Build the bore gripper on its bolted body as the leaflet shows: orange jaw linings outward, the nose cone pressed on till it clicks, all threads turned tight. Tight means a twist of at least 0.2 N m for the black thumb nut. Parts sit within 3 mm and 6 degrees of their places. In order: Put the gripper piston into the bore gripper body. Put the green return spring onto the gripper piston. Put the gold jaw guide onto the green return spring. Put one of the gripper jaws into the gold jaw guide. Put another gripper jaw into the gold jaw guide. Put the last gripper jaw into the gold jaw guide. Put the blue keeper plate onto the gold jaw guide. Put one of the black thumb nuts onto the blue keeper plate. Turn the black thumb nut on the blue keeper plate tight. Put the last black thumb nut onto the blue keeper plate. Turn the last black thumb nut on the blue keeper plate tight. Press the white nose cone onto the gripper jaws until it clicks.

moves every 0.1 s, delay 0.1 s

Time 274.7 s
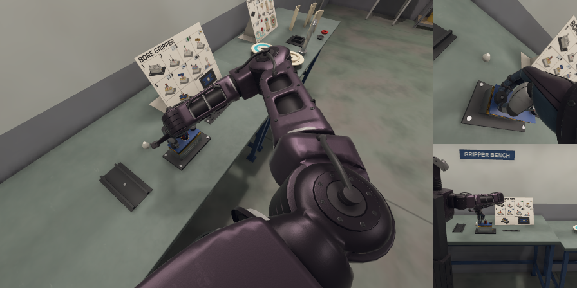C556 R460631340505600491445510583017t506521603i521550605m505551604r492535548l482535543e532557339

Rt515529488i495485493
hold
Rt514524492i495487495m498489495
Rt506509498i498495498m499495498
Rt500499500i501500500m500501500
Rt500497500i502502500m501502500
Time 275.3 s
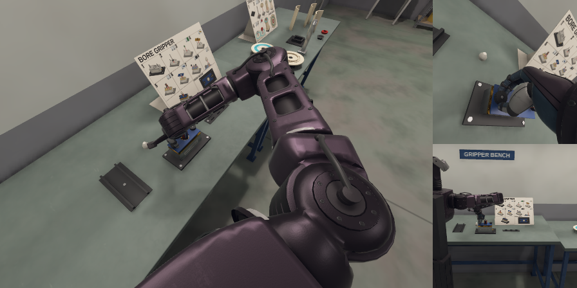C556 R460631340505600492449510585017t505521603i521550605m505552605r491535547l482535543e530558339

Rt501495500i501504500m501504500
Rt505494501i501510500m500508500r501498502l500500502
Rt506497501i498509500m499508500r500499505l500498504
Rt505501501m499504500r500500504l500499503
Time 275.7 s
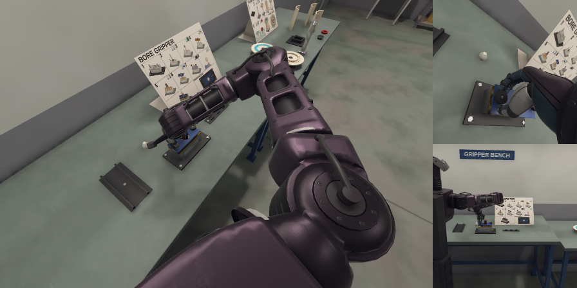C556 R460631340505599491449510585027t506516603i523555605m507557605r491535548l482535543e530558339

Rt503502500i497502500r500500503l501499504
Rt502502500l501499503
Rr500500502
Rr500500502
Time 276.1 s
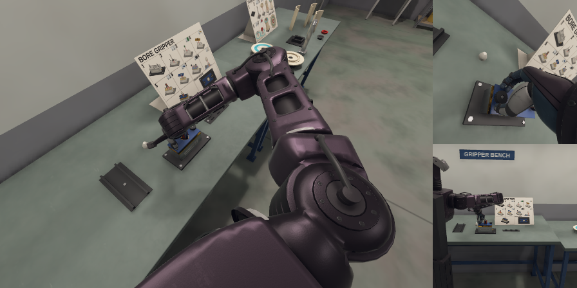C556 R460631340506599491449510585032t512517604i520561605m506562605r492534553l482533548e530558339

Rl500500501
R500498499t501495500i500505500m500505500r500500502l500500501
R499488499
R497477500e502484501
R487477503501501501500
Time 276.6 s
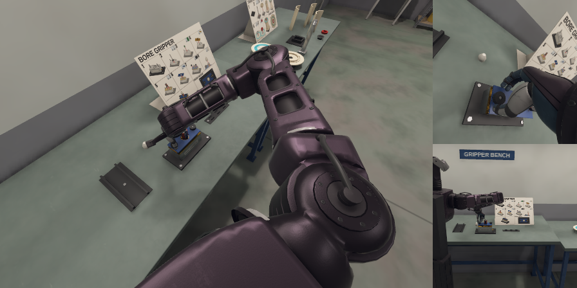C556 R460627340505599491449510585040t513513604i520566605m506566605r492534555l482533550e531557339

R474484507
R461495512502501501500
R454505515503501502500
R453513515504502502500e458510493
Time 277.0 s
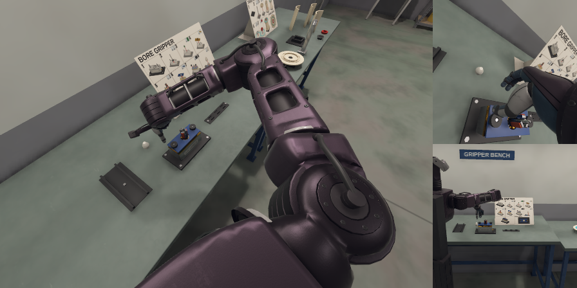C556 R448623344504600493450508586041t513512604i520566605m506566605r492534555l482533550e523553339

R454518514504502502500
R457523513504502502500
R461528512504502503500
R471530509
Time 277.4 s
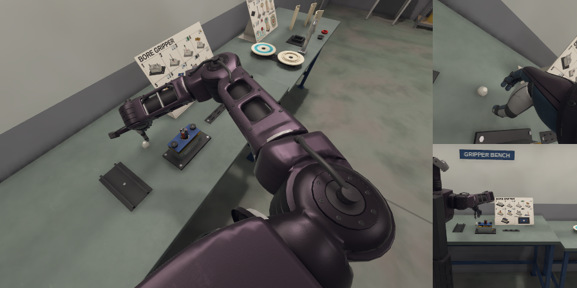C556 R429630351502600498453503588041t513512604i520566605m506566605r492534555l482533550e505559335

R483528505
R493518501502500501500
hold
hold
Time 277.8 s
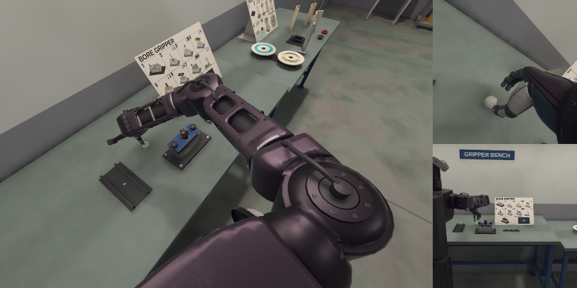C556 R423640353500600500453500588041t513512604i520566605m506566605r492534555l482533550e496568330

hold
hold
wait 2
R501512498e496505497
R501524498
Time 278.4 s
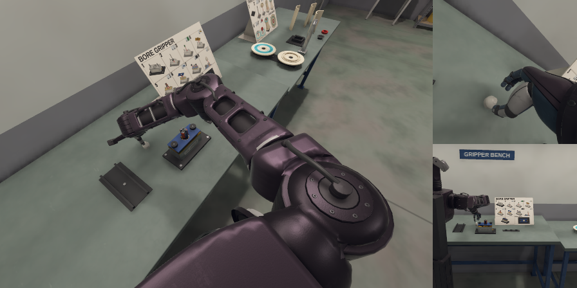C556 R423640353500600500453500588041t513512604i520566605m506566605r492534555l482533550e496568330

R500527498
R500521499
R500512499500500500500
hold
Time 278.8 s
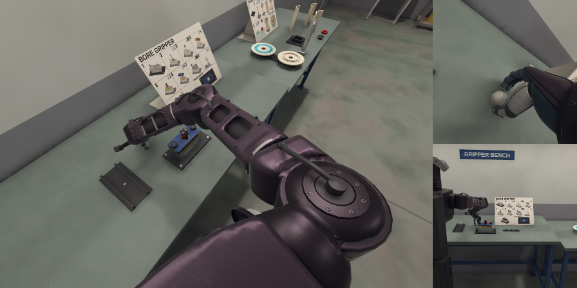C556 R423650353500600500453500588041t513512604i520566605m506566605r492534555l482533550e494574327

hold
Rt500505500i500495500m500495500
hold
Rt500505500i500495500m500495500
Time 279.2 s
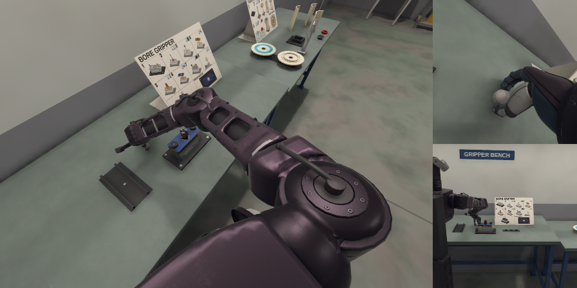C556 R423651353500600500453500588037t513515604i520564605m506564605r492534555l482533550e494575327

Rt500504500i500496500m500495500
Ri500496500m500495500
Rt500503500i500496500m500495500
Rt500503500i500496500m500495500
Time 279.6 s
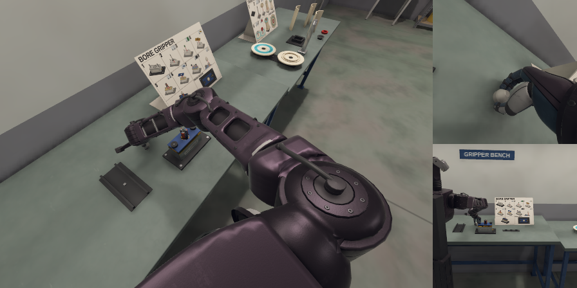C556 R423651353500600500453500588027t513519604i520558605m506558605r492534555l482533550e494575327

Rt500499500i500496500m499500500
Ri500495500m500501500
Rt500507499i499498500m500497499
Rt501515497i499497499m500493498r500500497l500500498
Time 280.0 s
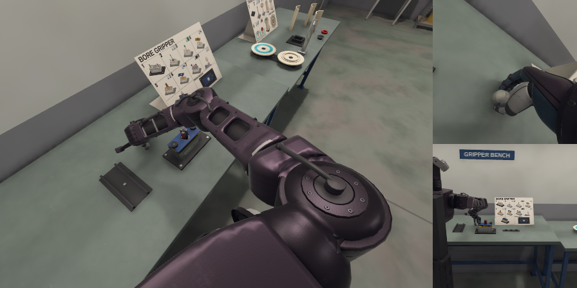C556 R423651353500600500453500588026t513517604i520555606m505557605r492534555l482533550e494575327

Rt501512498i499498499m500494499l501500498
Rt501511497i499495498m500494498
Rt501511497r500500498l501500498
Rr500500498
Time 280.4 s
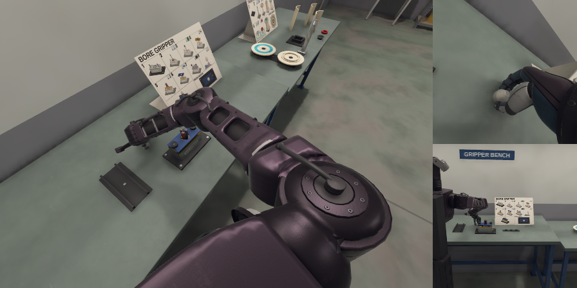C556 R423651353500600500453500588023t513521604i520556605m505556605r492534553l483533548e494575327

Rr500500498l500500498
Rr500500498l500500498
R501497498
R505484499t500511498r500500498l500500498
R511470499500499500500
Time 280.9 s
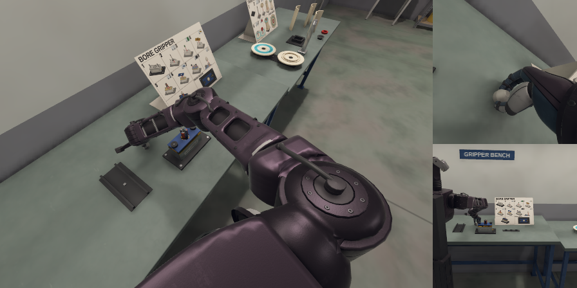C556 R423651353500600500453500588023t513521604i520556605m506556605r492534550l482533545e494575327

R521462498500497500500t500512497m499493497r500501498l500501499e527470520
R530461497500495500500t500514496i499494498l500501499e537467521
R537461498500495499500t501516495i499493498m500492497e543468519
R539463498499495499500t501517495m500492497r500501499l500501499e546472515
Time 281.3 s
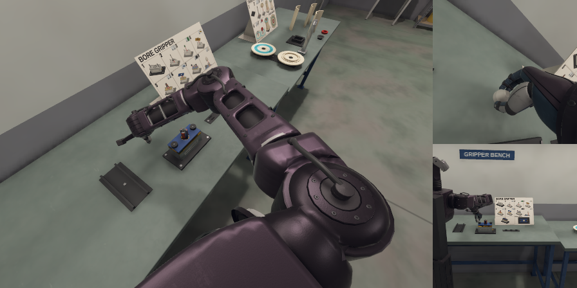C556 R431637353499600501450499586022t513521604i520555605m505555605r492534548l482534544e505564334

R540465497499495499500e548475511
R541467497500494500500e547477507
R543469497500494499500
R544472497499495499500
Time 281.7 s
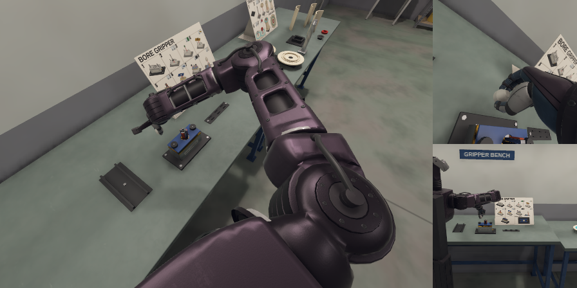C556 R448622352499600501443499582022t513521604i520556605m505555605r492535547l482535543e525553339

R544478497499496499500
R539486497500496500500
R526500497
R512511498
